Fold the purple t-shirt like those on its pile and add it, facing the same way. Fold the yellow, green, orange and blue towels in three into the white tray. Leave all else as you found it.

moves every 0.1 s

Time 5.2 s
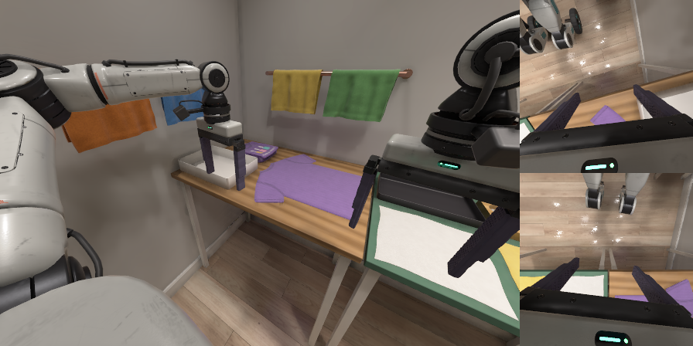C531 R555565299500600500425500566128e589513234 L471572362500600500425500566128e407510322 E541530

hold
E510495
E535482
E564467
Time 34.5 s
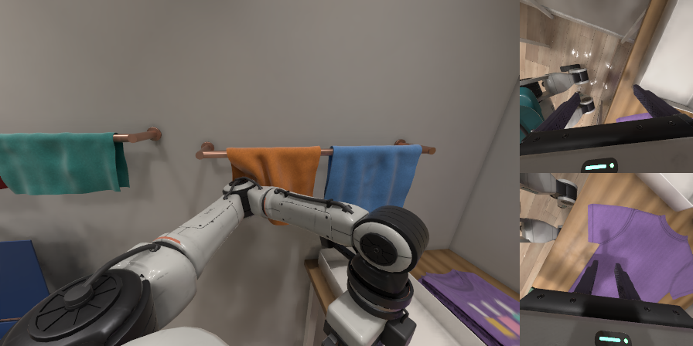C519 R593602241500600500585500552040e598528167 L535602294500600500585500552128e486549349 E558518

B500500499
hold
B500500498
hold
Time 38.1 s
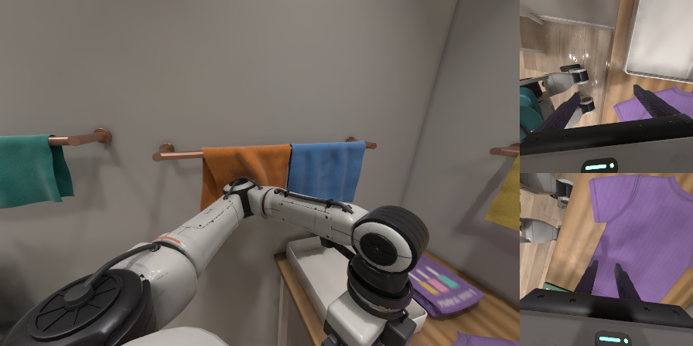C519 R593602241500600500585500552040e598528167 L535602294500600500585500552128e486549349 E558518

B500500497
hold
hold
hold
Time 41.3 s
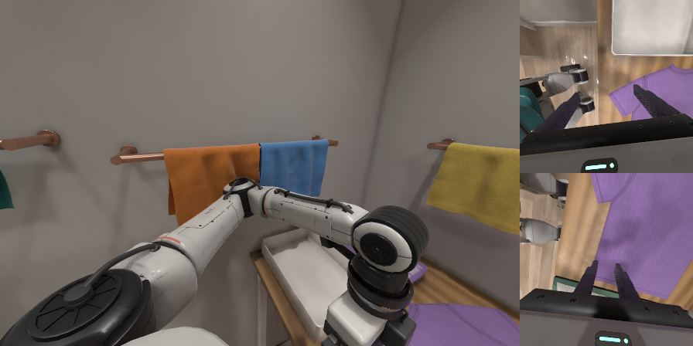C519 R593602241500600500585500552040e598528167 L535602294500600500585500552128e486549349 E558518

B500500493
B500500494
B500500494
B500500494
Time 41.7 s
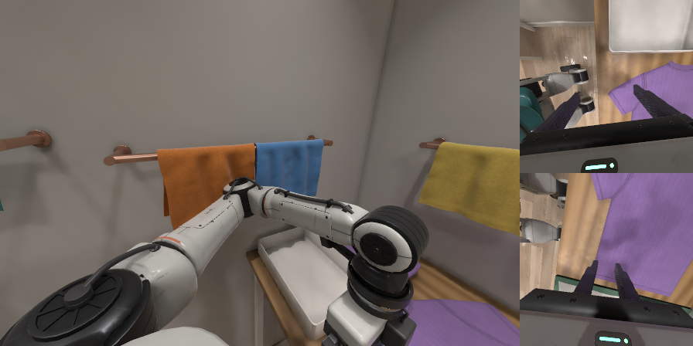C519 R593602241500600500585500552040e598528167 L535602294500600500585500552128e486549349 E558518

B500500495
B500500495
B500500496
B500500496
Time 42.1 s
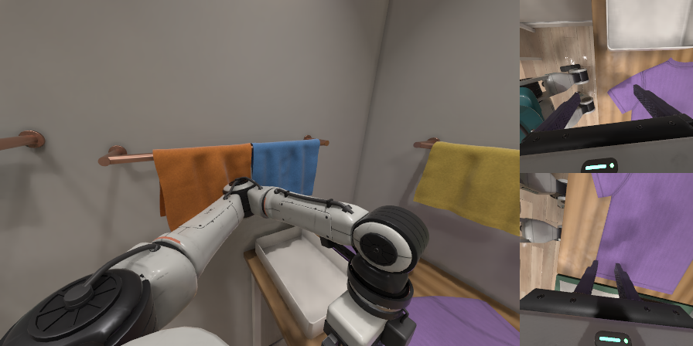C519 R593602242500600500585500552040e598528167 L535602294500600500585500552128e486549349 E558518

hold
B500500498
hold
B500500499
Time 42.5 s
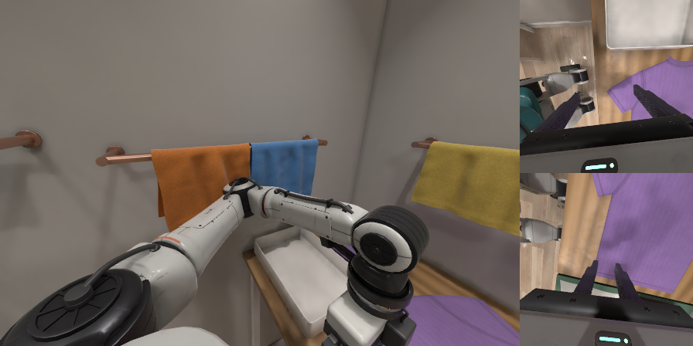C519 R593602242500600500585500552040e598528167 L535602294500600500585500552128e486549349 E558518

B500500497
B500500486
B500500471
B500500462
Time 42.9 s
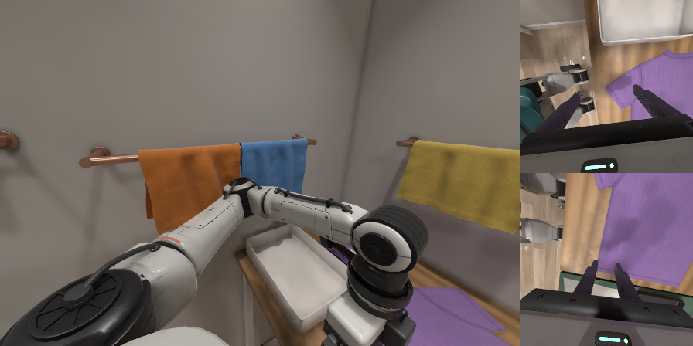C519 R593602241500600500585500552040e599528168 L535602294500600500585500552128e484549349 E558518

R501500499 B500500468
B500500484
R499500501
hold
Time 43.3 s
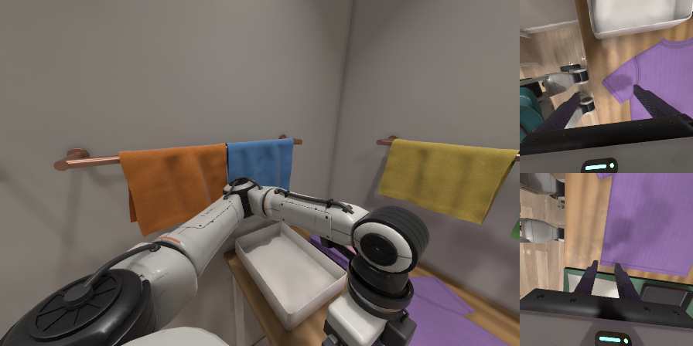C519 R593602241500600500585500552040e598528166 L535602294500600500585500552128e487549349 E558518

hold
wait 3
E499500
E485505
E457515
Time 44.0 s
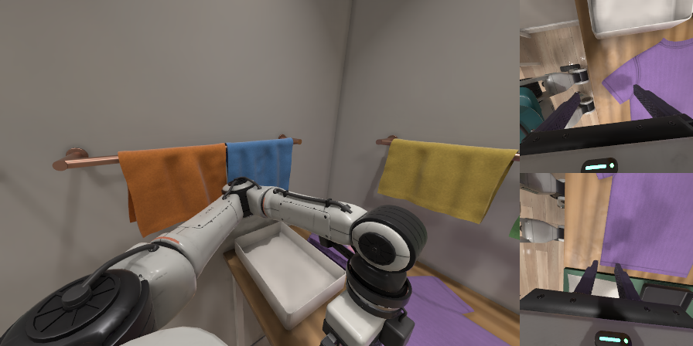C519 R593602243500600500585500553040e599528168 L534602294500600500585500553128e485549349 E557518

E423527
E394538
E378544
E377544
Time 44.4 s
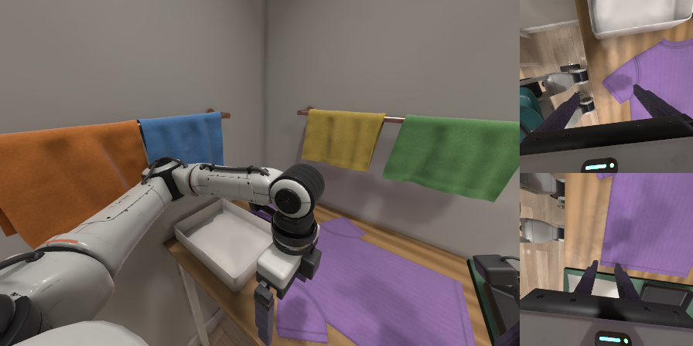C526 R582599274500600500562500578040e613525205 L510599303500600500563500578128e445547339 E538525

E392538
E421528
hold
hold
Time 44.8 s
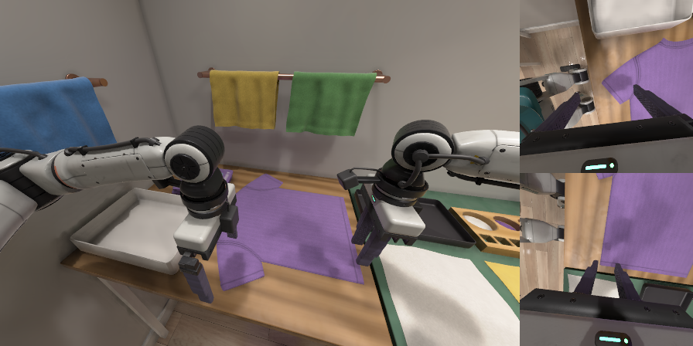C535 R552596309500600500521500598040e610522261 L474596302500600500521500598128e401543305 E511535

hold
hold
hold
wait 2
R501506500 L500506501500500500487
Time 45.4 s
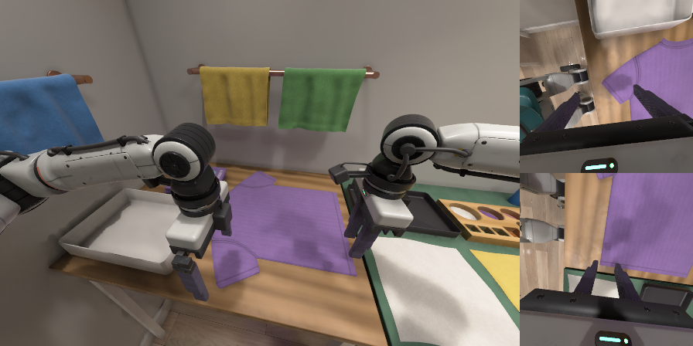C536 R551595310500600500519500598040e610521263 L473596301500600500519500598128e399543303 E510535

R502512500500500500497 L500512501500500500472
R503515500 L500515501
R503517500 L499516502500500500460
R504518500 L499518502500501500462
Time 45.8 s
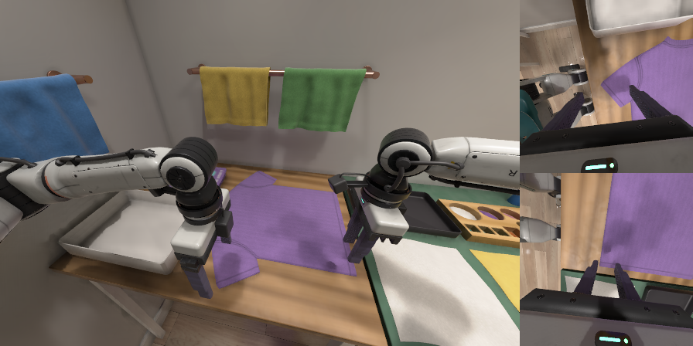C536 R552602310500600500519500598039e610524264 L473602302500600500519500598098e399546303 E510535

R503518500500501500496 L500519502500501500466
R503519500 L500518502
R504519500 L500518502500500500484
R504518500 L500518502
